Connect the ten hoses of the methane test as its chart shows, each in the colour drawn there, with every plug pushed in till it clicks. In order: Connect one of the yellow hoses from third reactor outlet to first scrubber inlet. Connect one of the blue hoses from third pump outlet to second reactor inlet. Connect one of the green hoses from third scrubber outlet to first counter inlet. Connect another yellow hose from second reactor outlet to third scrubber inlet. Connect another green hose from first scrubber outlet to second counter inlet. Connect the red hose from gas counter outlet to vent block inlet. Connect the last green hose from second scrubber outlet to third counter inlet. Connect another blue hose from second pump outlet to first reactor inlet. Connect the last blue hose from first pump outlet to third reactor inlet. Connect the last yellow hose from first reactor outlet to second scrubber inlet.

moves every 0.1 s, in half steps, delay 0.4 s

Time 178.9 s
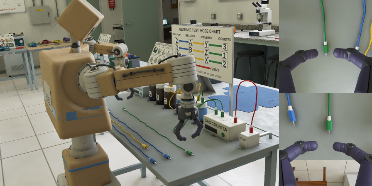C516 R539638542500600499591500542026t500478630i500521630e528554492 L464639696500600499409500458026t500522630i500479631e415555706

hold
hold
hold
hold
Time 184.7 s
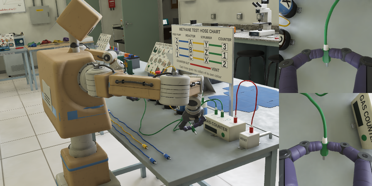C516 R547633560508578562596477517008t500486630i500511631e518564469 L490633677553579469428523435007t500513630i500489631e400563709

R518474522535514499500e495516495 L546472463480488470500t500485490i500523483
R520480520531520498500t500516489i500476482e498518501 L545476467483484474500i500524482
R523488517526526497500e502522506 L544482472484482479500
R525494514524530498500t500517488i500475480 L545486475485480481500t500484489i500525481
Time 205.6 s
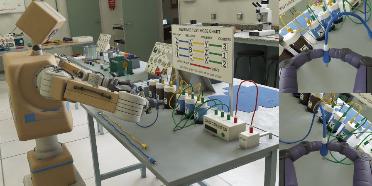C516 R511617598545530584588466465007t500486630i500510631e482579482 L482617668594530486476534409007t500513630i500490631e369576708

R506476546529520507500e494546572 L542476487478476479500
R506476544528518505500e493542572 L538478488480478480500
R504480538526516503500e488538570 L534478489483480482500
R502484531520514505500e486532557 L527482491486484487500
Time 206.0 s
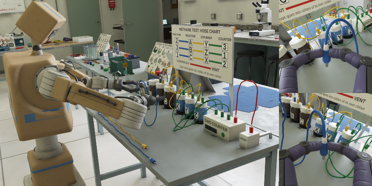C516 R513612608555515582583481448007t500486630i500510631e483589493 L491612666599515500497519402007t500513630i500490631e378585703

R501486518513510503500 L517486493491490490500
R499492511506506500500 L507492494495494495500
L501494496
R496496499502500499500
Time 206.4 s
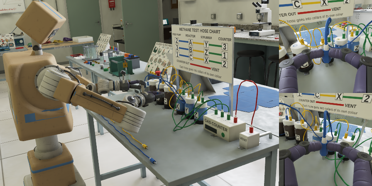C516 R516608617565503576576496435007t500486631i500510631e482598507 L500607665599503514514504401007t500513630i500490631e389595695

L499498498501500498500
R498498499
hold
hold
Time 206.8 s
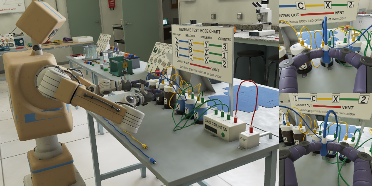C516 R516607619568500573573500432007t500486631i500510631e480601513 L502606664598501517517500402007t500513630i500490631e392597691

hold
B501502501
B503509502
B507518504
L495498505 B512527507
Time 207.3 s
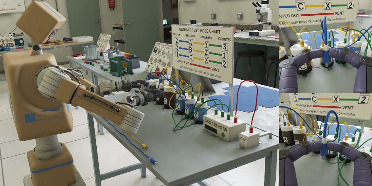C516 R516607619568500574574500432007t500486631i500510631e480601513 L502607664598500517517500402007t500513630i500490631e392598690

B516535509
B519543510
B522550512
B524555514
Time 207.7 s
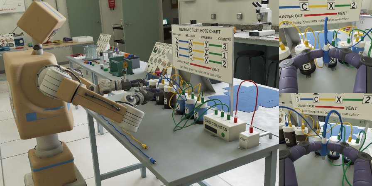C516 R515607626567500574574500433007t500486631i500510631e480601518 L500606671598500518518500402007t500513630i500490631e391598695

B526558515
B526560515
B526561515
B527562515
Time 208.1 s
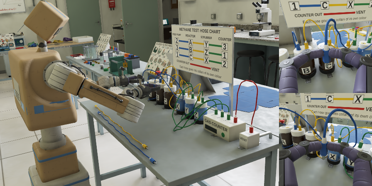C516 R512607652564500577577500436007t500486631i500510631e481601541 L496606697598500522522500402007t500513630i500490631e386598715

B526559514
B524555514
B522549513
B519543511
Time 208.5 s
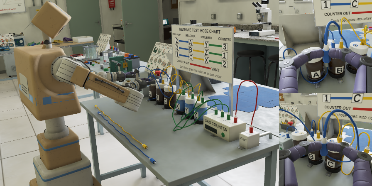C516 R507607687561500579579500439007t500486631i500510631e480601574 L488607731597500526526500403007t500513630i500490631e378598744

B515534508
B512527506
B508518504
hold
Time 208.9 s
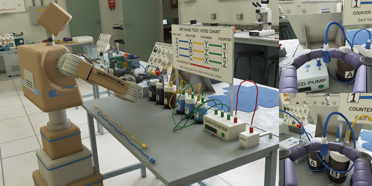C516 R501607718558500582582500442007t500486631i500510631e479601604 L481607761595500530530500405007t500513630i500490631e370598770

hold
hold
hold
hold
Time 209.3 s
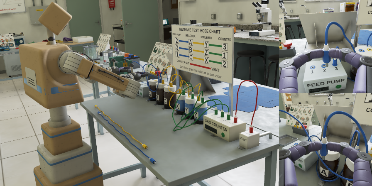C516 R498607731556500583583500444007t500486631i500510631e478601619 L477607774595500531531500405007t500513630i500490631e365598783

R498498499 L498498499
hold
L499496496
hold
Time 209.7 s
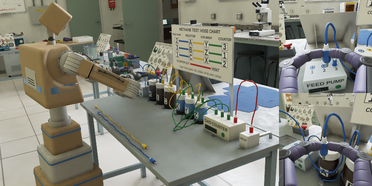C516 R498607730556500583583500444007t500486631i500510631e478601620 L477607773595500531531500405007t500513630i500490631e365598783

hold
hold
R503498503 L503508503
R509498510 L510522508
R518502520 L521544517
